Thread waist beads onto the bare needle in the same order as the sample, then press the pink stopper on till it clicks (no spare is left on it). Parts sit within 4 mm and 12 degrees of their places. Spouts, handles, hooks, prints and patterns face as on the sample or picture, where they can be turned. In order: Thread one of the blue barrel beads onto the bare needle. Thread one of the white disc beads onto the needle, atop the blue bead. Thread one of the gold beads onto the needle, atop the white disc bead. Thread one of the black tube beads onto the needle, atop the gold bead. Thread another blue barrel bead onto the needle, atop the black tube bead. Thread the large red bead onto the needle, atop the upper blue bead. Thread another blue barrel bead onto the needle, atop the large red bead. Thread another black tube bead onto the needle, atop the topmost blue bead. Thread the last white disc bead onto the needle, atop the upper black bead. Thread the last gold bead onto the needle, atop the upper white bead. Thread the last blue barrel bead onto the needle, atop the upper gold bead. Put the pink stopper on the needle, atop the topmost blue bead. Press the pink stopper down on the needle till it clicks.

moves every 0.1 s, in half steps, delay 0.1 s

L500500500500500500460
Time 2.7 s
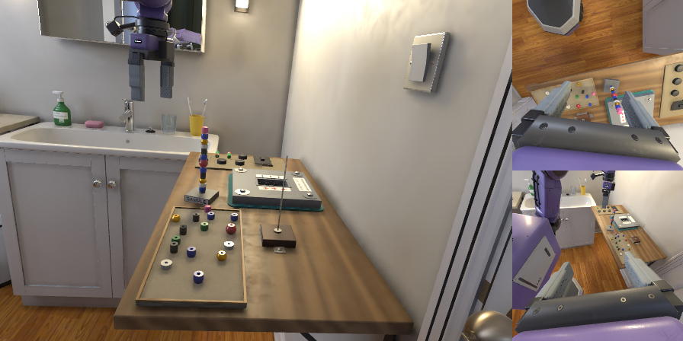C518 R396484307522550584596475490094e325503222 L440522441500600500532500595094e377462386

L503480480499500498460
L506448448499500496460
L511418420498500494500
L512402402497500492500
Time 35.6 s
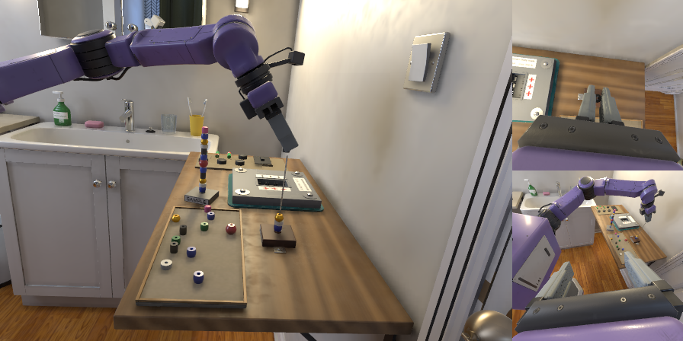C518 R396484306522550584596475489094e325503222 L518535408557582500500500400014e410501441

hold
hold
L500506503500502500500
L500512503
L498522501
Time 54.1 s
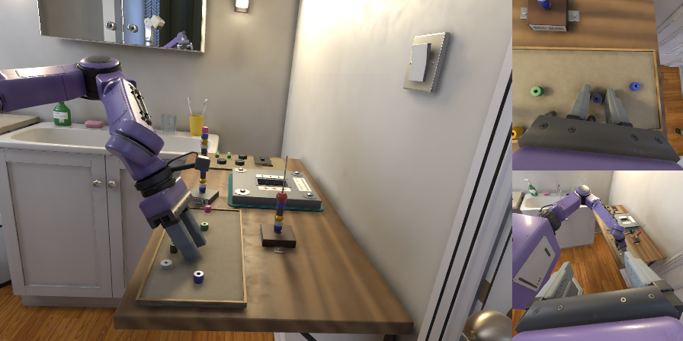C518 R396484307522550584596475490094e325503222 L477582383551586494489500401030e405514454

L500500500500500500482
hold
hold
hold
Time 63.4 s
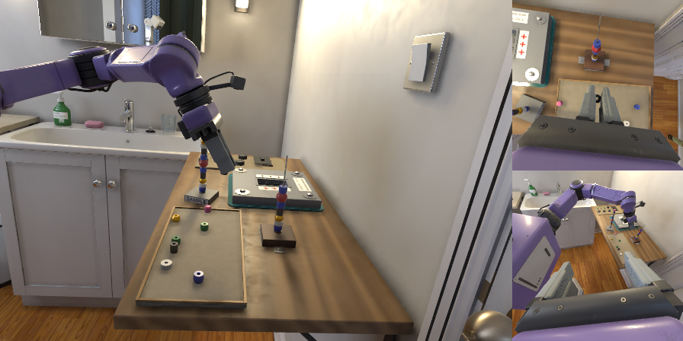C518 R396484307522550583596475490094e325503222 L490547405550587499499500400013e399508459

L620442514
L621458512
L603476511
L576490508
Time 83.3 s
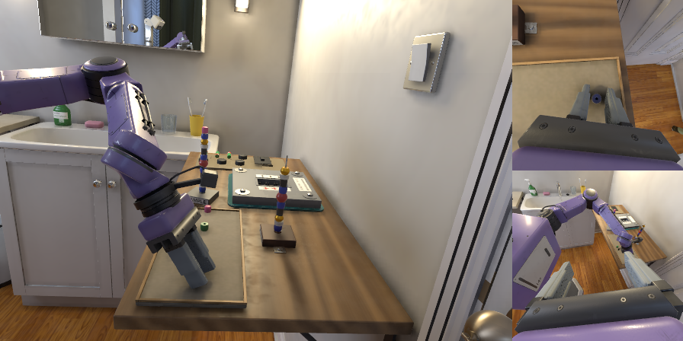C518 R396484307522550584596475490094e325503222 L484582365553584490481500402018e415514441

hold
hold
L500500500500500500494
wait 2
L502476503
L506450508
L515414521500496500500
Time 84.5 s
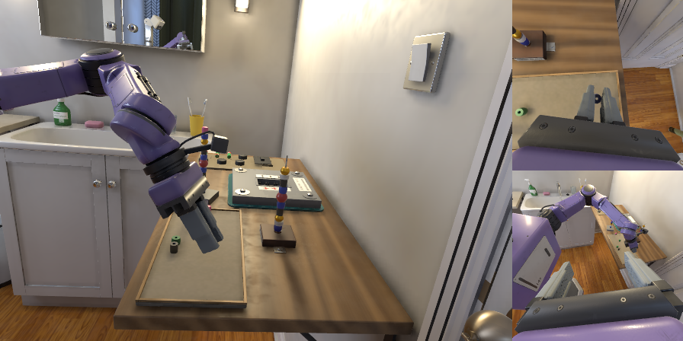C518 R396484307522550584596475490094e325503222 L488565370553585492485500401016e412508444

L562396576500488500500
L566404583500488500500
L571412589502488499500
L576422593500488500500
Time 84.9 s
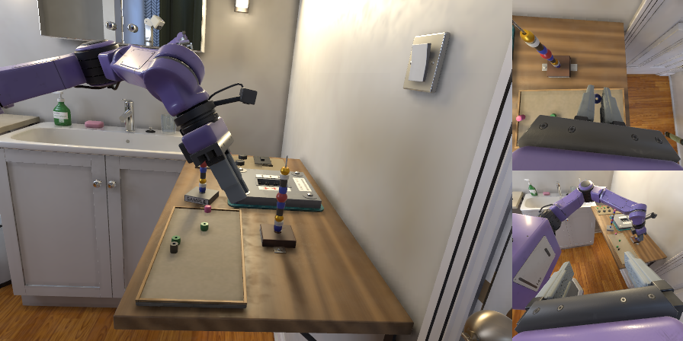C518 R396484307522550584596475490094e325503222 L497550381553585495490500400016e410505445

L578432599500488500500
L583444603500490500500
L582458604502490499500
L567476584502492499500
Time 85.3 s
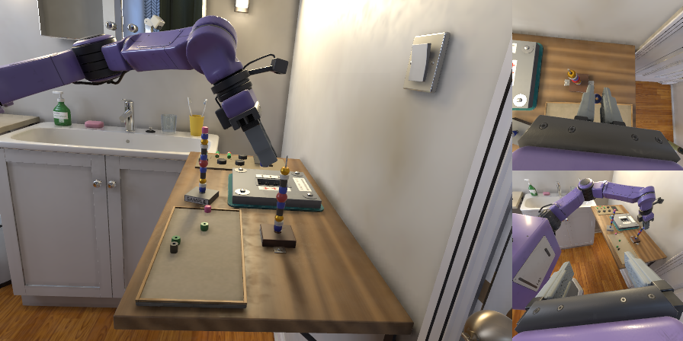C518 R396484307522550584596475490094e325503222 L509538396553585498496499400016e410503443

L551490562
L528498534
hold
L504500505
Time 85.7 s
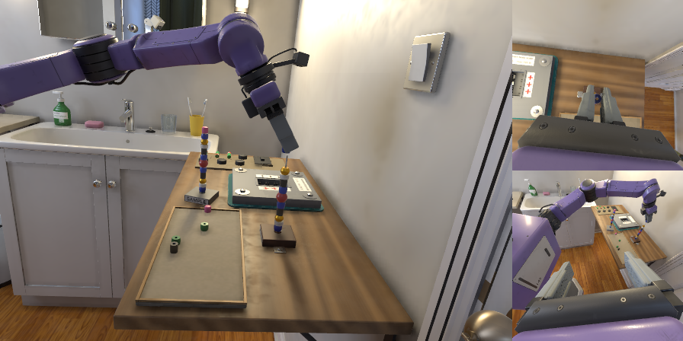C518 R396484307522550583596475490094e325503222 L519535408553585500500500400016e413503439

hold
hold
hold
L499506498
L499512498
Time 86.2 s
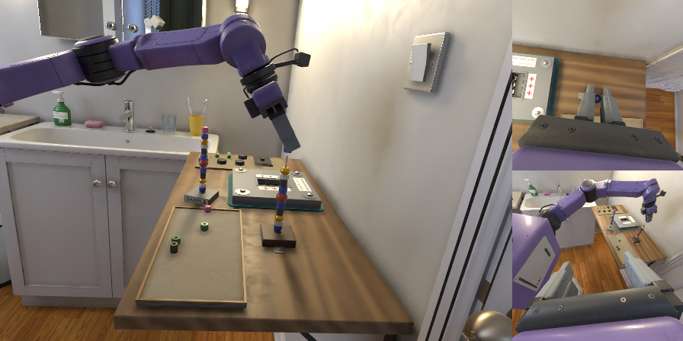C518 R396484307522550584596475490094e325503222 L519535408553585500500500400016e413503439

L499524498
L500532500
L498536501
L497534500
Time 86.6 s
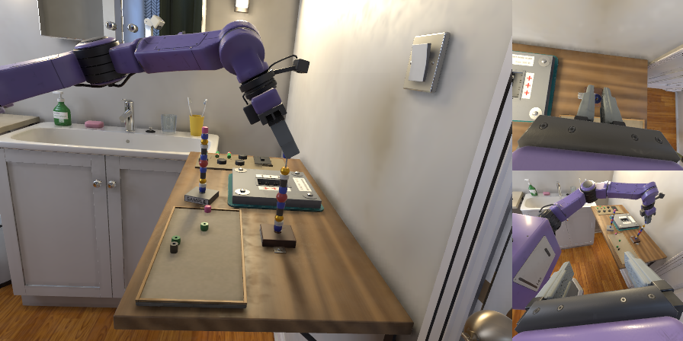C518 R396484307522550584596475490094e325503222 L519539408553585500500500400016e413504439

L498526501
L500516500500500500514
hold
L500504500
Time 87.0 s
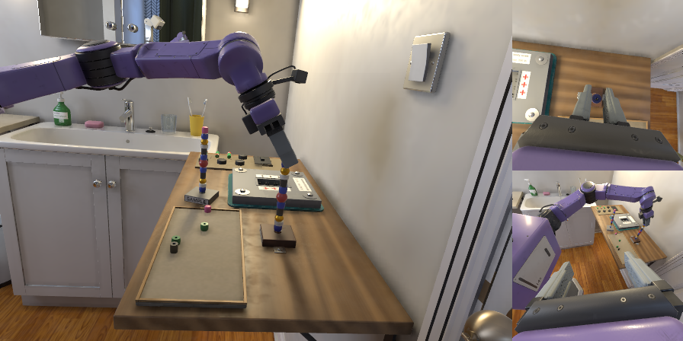C518 R396484307522550584596475490094e325503222 L519543408553585500500500400030e413506441

hold
hold
hold
L478500501
L454504505e473510547
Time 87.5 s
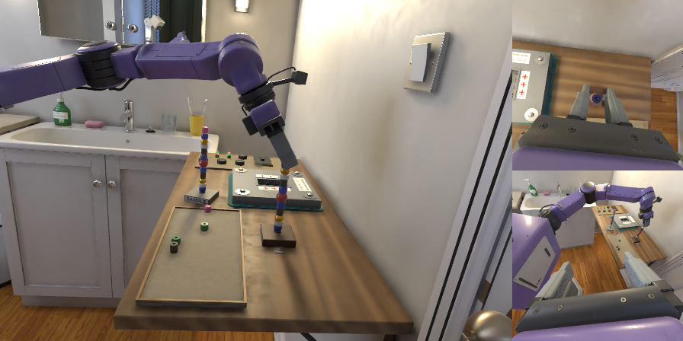C518 R396484307522550584596475490094e325503222 L519544408553585500500500400030e413506441

L422512513
L401522521500498500500
L392534533500494500500
L394548541498492501500
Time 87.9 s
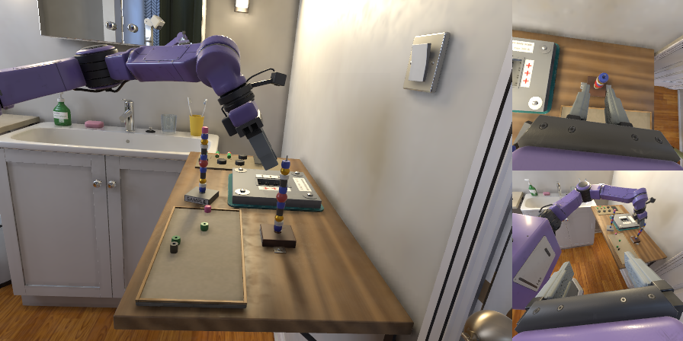C518 R396484307522550584596475490094e325503222 L507546410554584501501500400030e407508450

L400562549498492501500
L409572555500492503500
L418582561500492503500
L428586564500490503500
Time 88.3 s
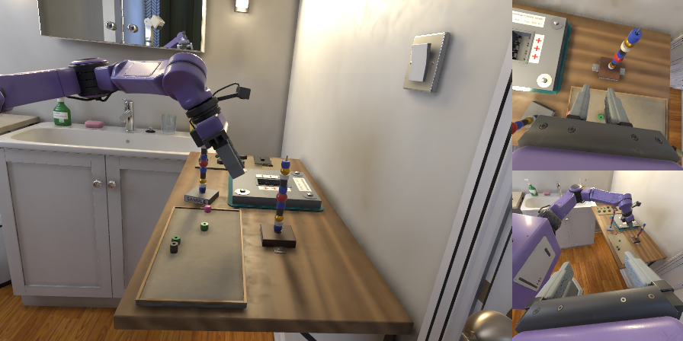C518 R396484307522550584596475490094e325503222 L491555418554584503505500400030e395515464

L436594562500490503500
L444594559500490503500
L457580547
L472558533
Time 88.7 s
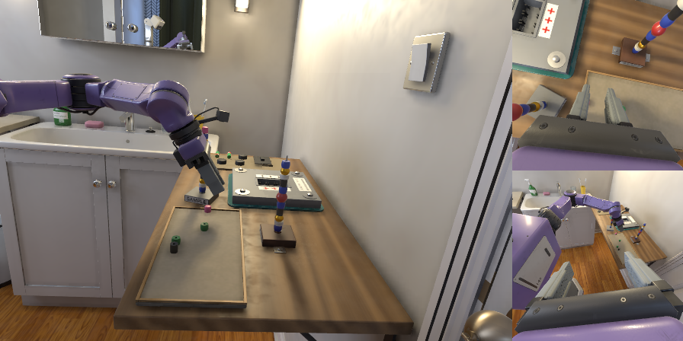C518 R396484307522550584596475490094e325503222 L481570428552585505510500401030e384526472

L485532516
L493516508
hold
hold
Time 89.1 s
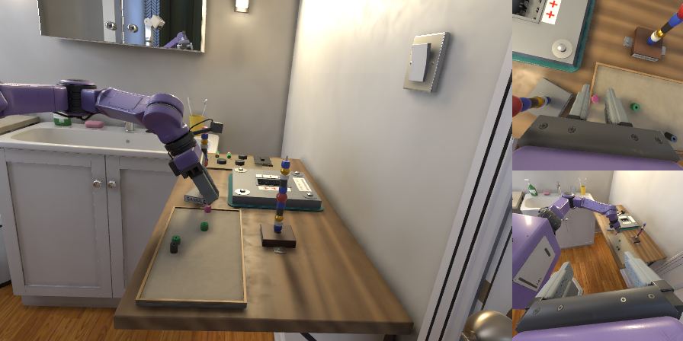C518 R396484307522550584596475490094e325503222 L478575431552585506511500401030e380530474

hold
L497516500
L497532500
L497538500
L500530500500498500500
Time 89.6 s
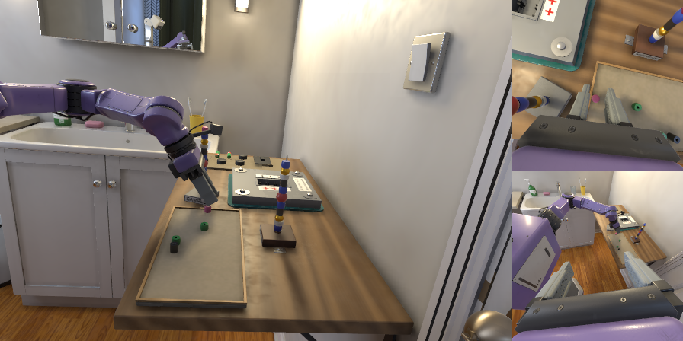C518 R396484307522550584596475490094e325503222 L478578431552585506511500401030e379530474

L500516500
hold
hold
L500500500500500500470
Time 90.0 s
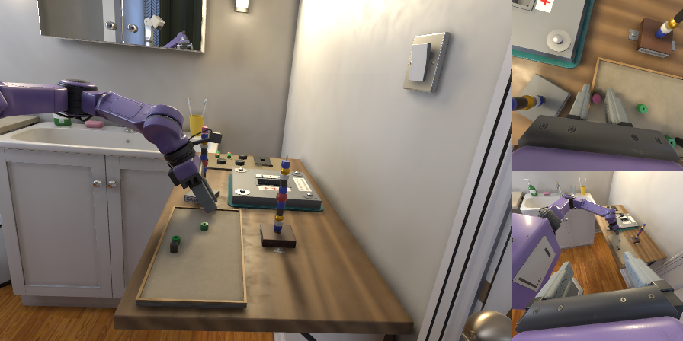C518 R396484307522550584596475490094e325503222 L478581431552585506512500401030e379530474

hold
L500500500
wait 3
L502478499
L505454496
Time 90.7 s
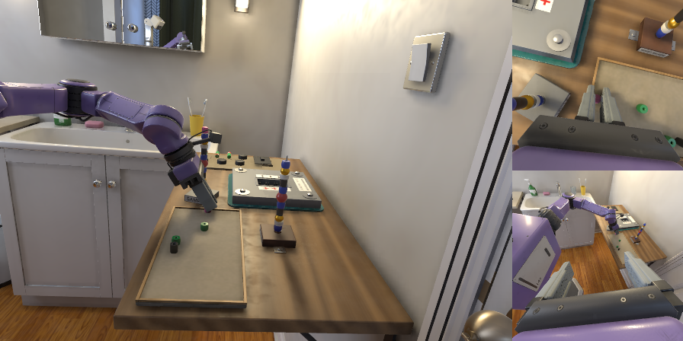C518 R396484307522550584596475490094e325503222 L478581431552585506512500401015e380530474

L514420492500502500500
L524398485500504500500
L538386477500506500500
L550382470500508500500
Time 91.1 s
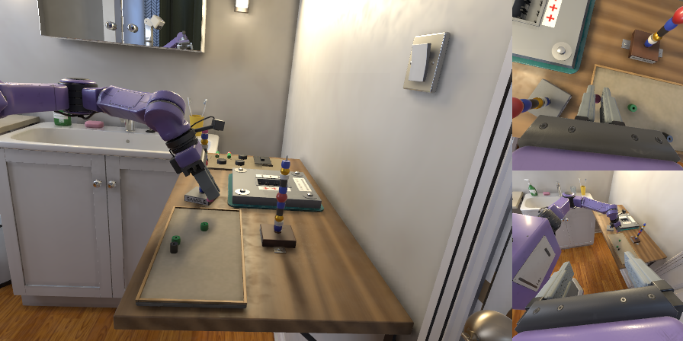C518 R396484307522550584596475490094e325503222 L480569430552585505511500401015e383527472

L559388466500508500500
L567392460500508500500
L575400457502506499500
L582406452502506499500
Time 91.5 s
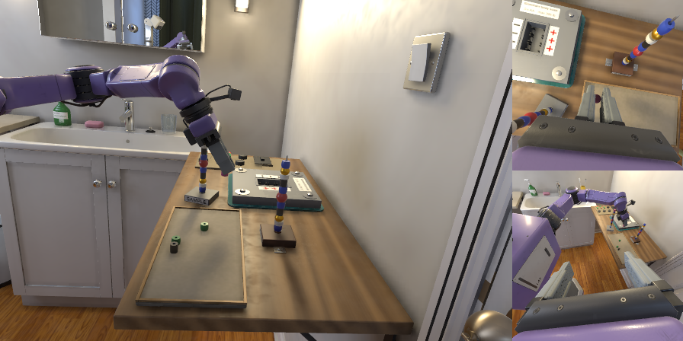C518 R396484307522550583596475490094e325503222 L489554425552586503507500400015e390519468

L588416447500506497500
L594426445499508498500
L600442441499508498500
L603458441499508498500
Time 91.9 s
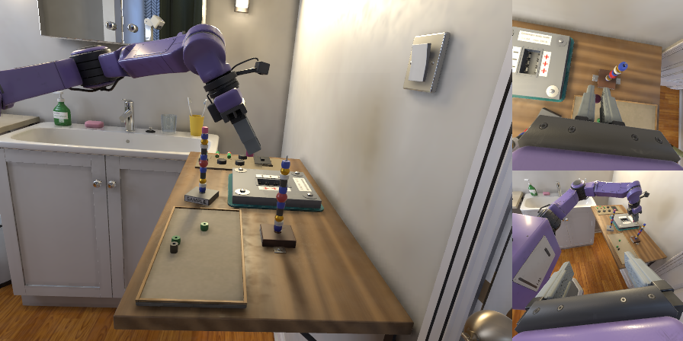C518 R396484307522550583596475489094e325503222 L502540417552586502504500400015e401507456

L588476450
L563490464
L536498481
L515502494
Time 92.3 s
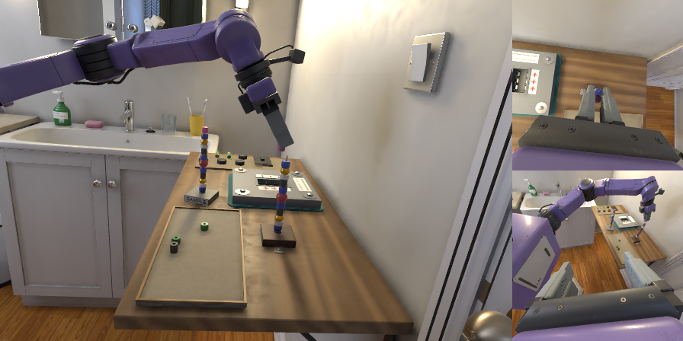C518 R396484306522550583596475489094e325503222 L517534409552586500500500400015e412503440

hold
hold
hold
hold
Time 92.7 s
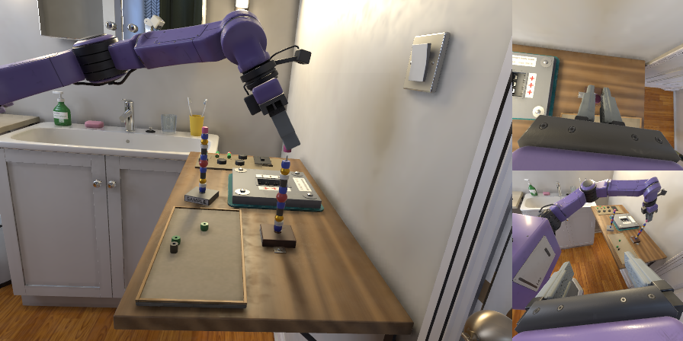C518 R396484307522550584596475490094e325503222 L519534408552585500500500400015e413503438

L500506500
L500512500
L500518500
L500522500
L500520500
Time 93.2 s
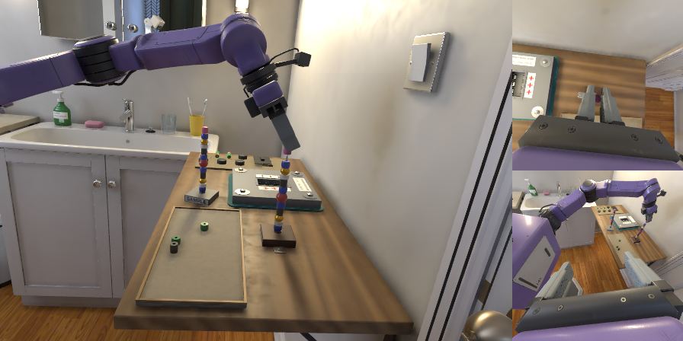C518 R396484307522550584596475490094e325503222 L519536408552585500500500400015e413503438

L500516500
L500510500501500502500
hold
L500506500501500502500
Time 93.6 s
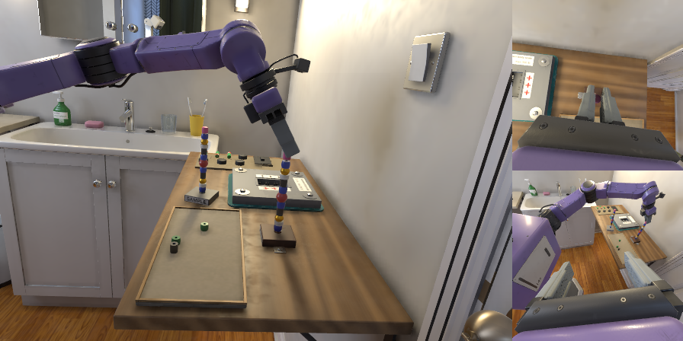C518 R396484307522550584596475490094e325503222 L519538408553585500500500400015e413504439

hold
hold
L503512500
L503518500
L504524499
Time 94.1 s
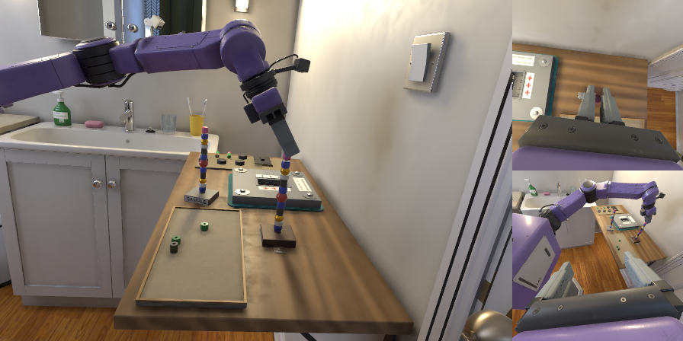C518 R396484307522550584596475490094e325503222 L519538408553585500500500400015e413504439

L506528501
L507530500
hold
hold
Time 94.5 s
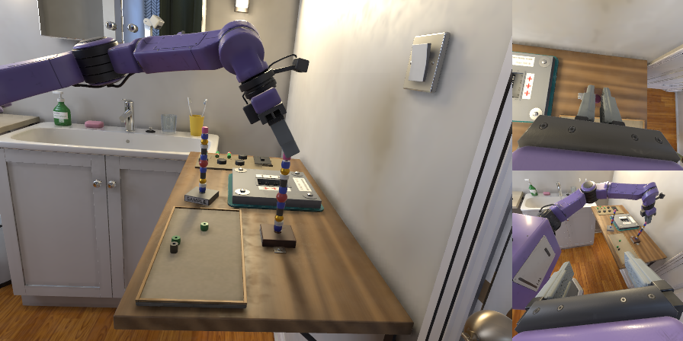C518 R395484306522550584596475490094e325503222 L519538408554584500500500400015e413504439

hold
L508536501
L508540501
L508542501
hold
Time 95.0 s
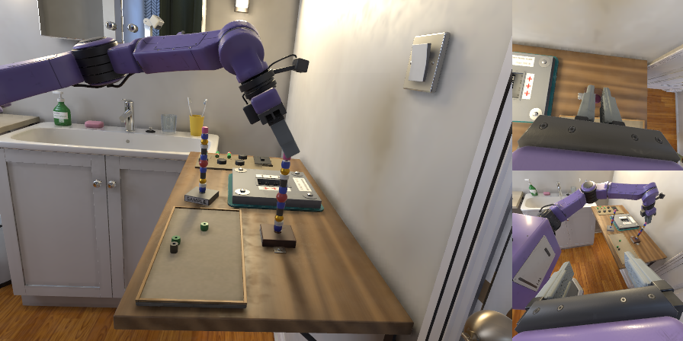C518 R395484306522550584596475490094e325503222 L519538408554584500500500400015e413505439

hold
hold
hold
L506520501
L503510500
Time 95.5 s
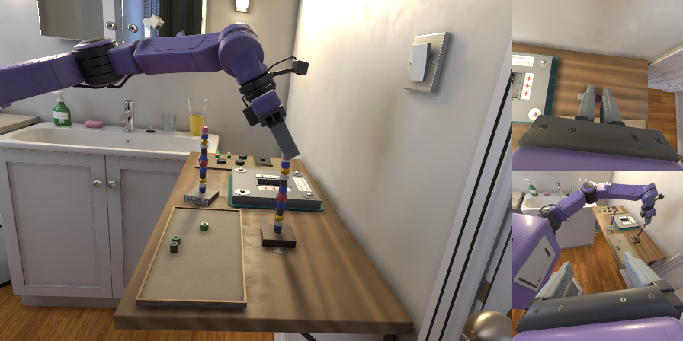C518 R395484306522550584596475490094e325503222 L519539408554584500500500400015e413505439

L500502500
L500498500
L499496498
hold
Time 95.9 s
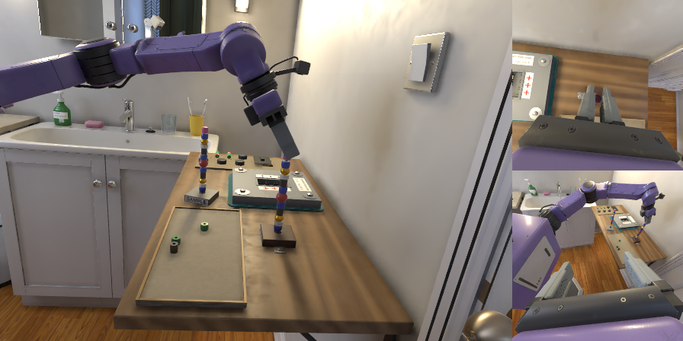C518 R396484307522550584596475490094e325503222 L519539408552585500500500400015e413504439

hold
hold
hold
hold
hold
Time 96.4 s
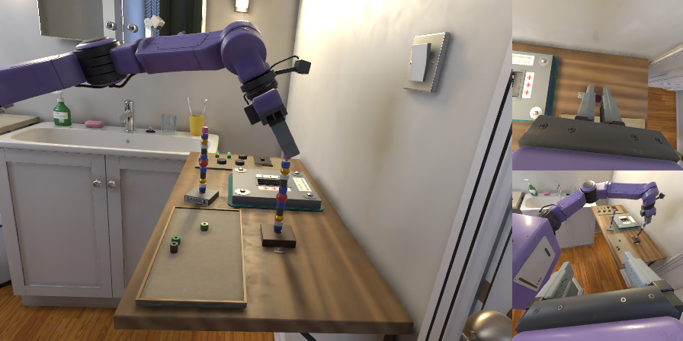C518 R396484307522550583596475490094e325503222 L519539408552585500500500400015e413504439

L500502500
L500504500500500500510
L500504500500500500509
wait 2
L498498501
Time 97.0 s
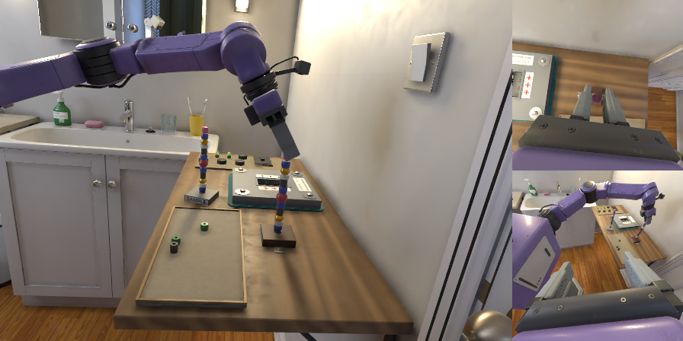C518 R396484307522550584596475490094e325503222 L519539408552585500500500400024e413504439

L498484501
L498470501
L500470500
L499480498
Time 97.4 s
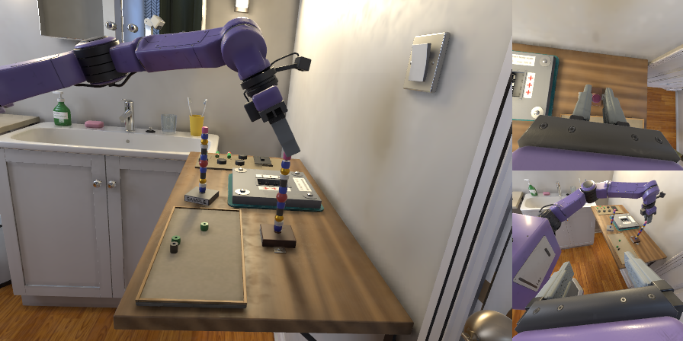C518 R396484307522550584596475490094e325503222 L519537408552585500500500400024e413504439

hold
hold
hold
L500500500500500500476
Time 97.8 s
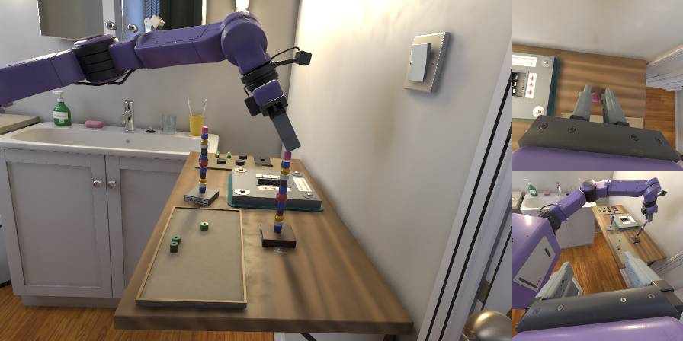C518 R396484307522550584596475490094e325503222 L519535408552585500500500400024e413503438

hold
hold
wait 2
L500506500
L501512502
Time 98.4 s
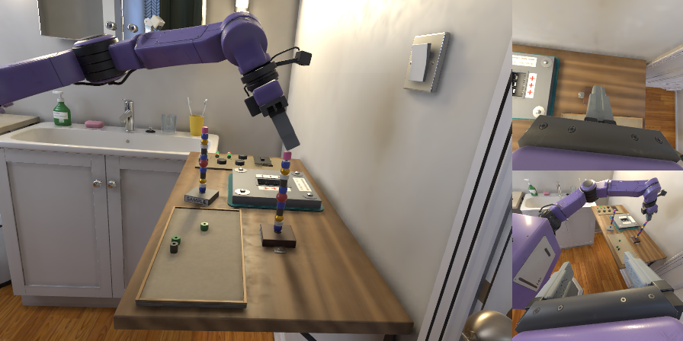C518 R396484307522550584596475490094e325503222 L519535408552585500500500400000e413503438

L501512502
hold
hold
hold
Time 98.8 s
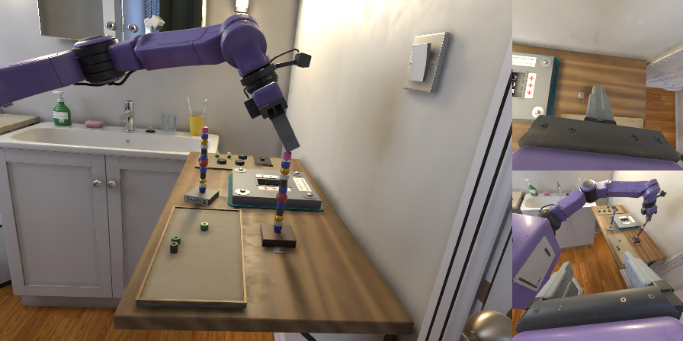C518 R396484306522550584596475490094e325503222 L519536408552585500500500400000e413503438

L504518499e504514502
L507532500
L510544500
L513554500
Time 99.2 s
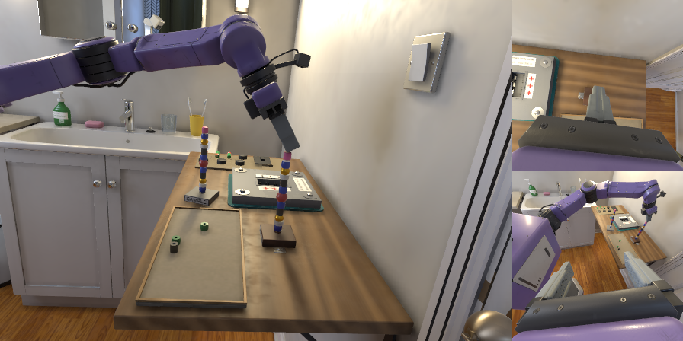C518 R395484306522550584596475490094e325503222 L519536408553584500500500400000e414505438

L514556502
hold
hold
L514514502500500503510
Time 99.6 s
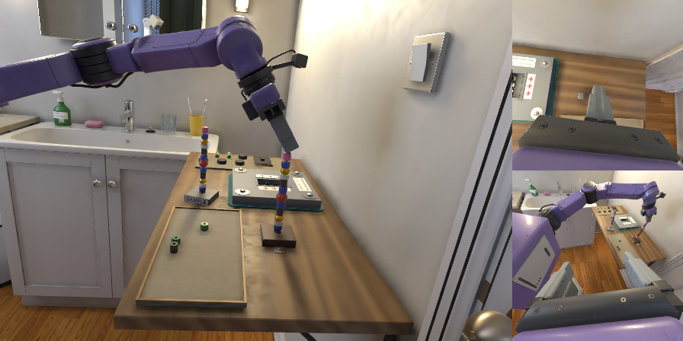C518 R394484306522550584596474490094e325503222 L518536408555584500500500400000e414505439

L514514502500500503505
L516514505
hold
L510514503500500500500
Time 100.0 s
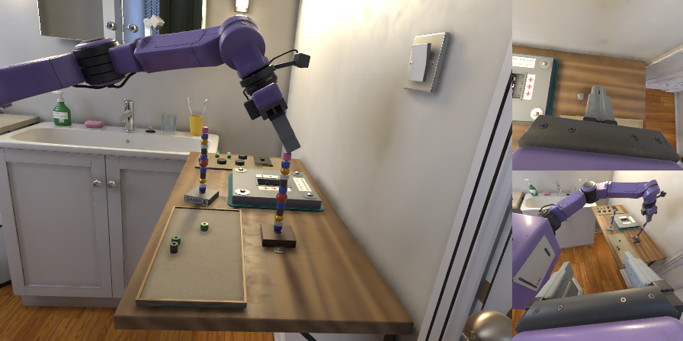C518 R396484307522550584596475490094e325503222 L519536408554584500500500400000e413505439

L508514501
L507512502
L506510501
L504508502
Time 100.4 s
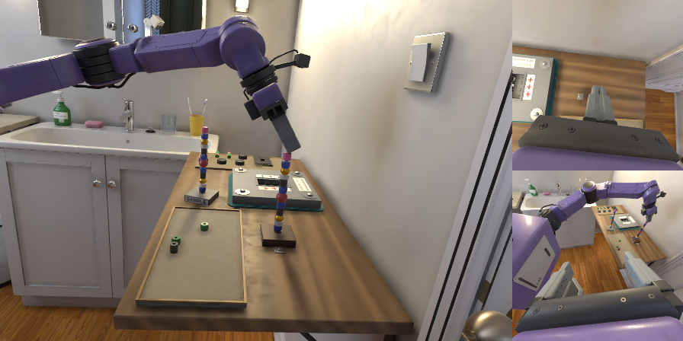C518 R396484306522550584596475490094e325503222 L519536408554584500500500400000e413505439

L504506502
hold
L502502503501500502500
L500500503501500504500
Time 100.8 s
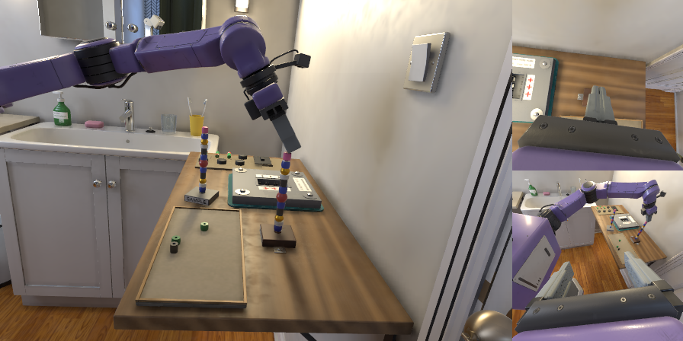C518 R396484306522550584596475490094e325503222 L519536408554584500500500400000e413505439

L498498504
hold
hold
L498498501498500501500
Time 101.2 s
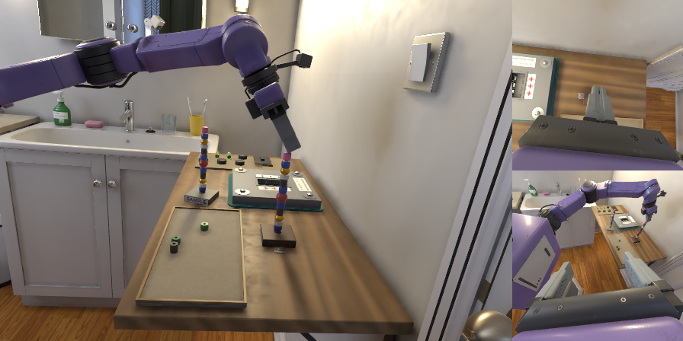C518 R396484307522550584596475490094e325503222 L519536408552585500500500400000e413504438

hold
hold
hold
L499500498500500500526
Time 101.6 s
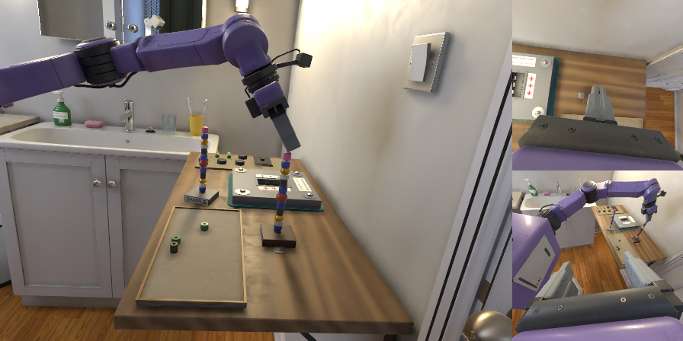C518 R396484307522550584596475490094e325503222 L519536409552585500500500400000e413504438

hold
hold
hold
L501502502
L501514502
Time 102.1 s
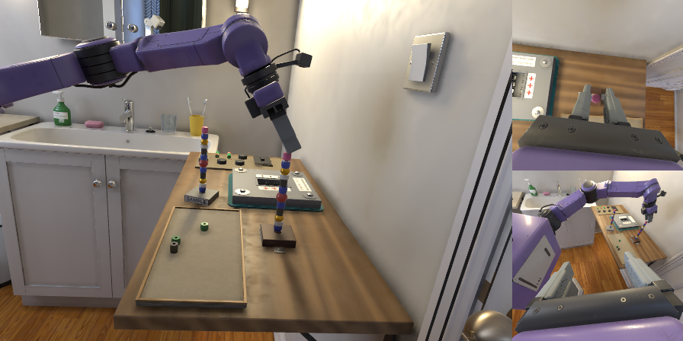C518 R396484307522550584596475490094e325503222 L519536408552585500500500400026e413504438

L500524500
L500524500
L500516500
hold
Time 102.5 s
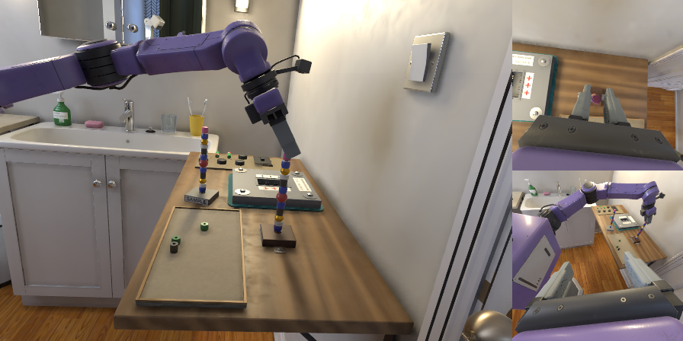C518 R396484307522550584596475490094e325503222 L519539408552585500500500400026e414505439

hold
hold
L500502500500500500474
hold
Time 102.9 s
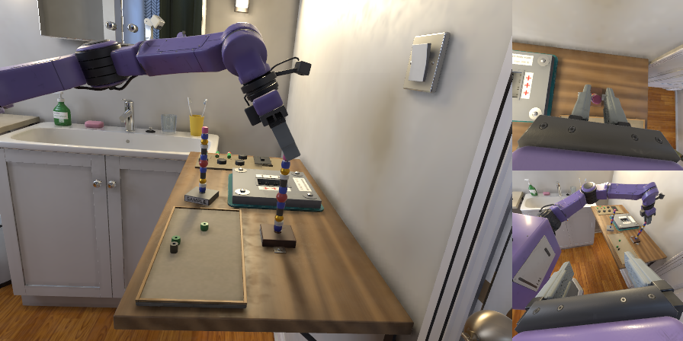C518 R396484307522550584596475490094e325503222 L519539408552585500500500400025e413505439

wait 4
L501500502
hold
hold
hold
L501500502500500500517
hold
